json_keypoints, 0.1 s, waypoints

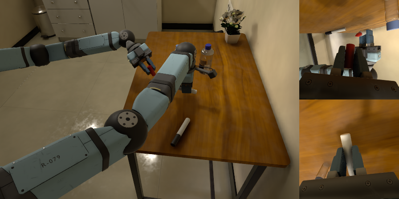R 841 -91 59, 10 -3 -99, -75 -66 -5, 16. L 763 54 111, 8 -86 -51, 95 -9 30, 19. Camera 346 -556 642, 40 60 -69, 80 -59 -5
{"right": {"points": [829.3, -87.0, 177.9, 854.4, -78.7, 59.5, 827.3, -102.6, 57.6]}, "left": {"points": [752.9, 157.1, 172.4, 781.6, 52.7, 117.1, 744.3, 56.2, 105.1]}}

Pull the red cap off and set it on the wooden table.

{"right": {"points": [825.0, -77.2, 155.7, 852.0, -86.2, 38.7, 837.9, -100.4, 38.3]}, "left": {"points": [757.3, 162.0, 156.5, 770.7, 67.5, 83.1, 750.9, 70.0, 79.1]}}
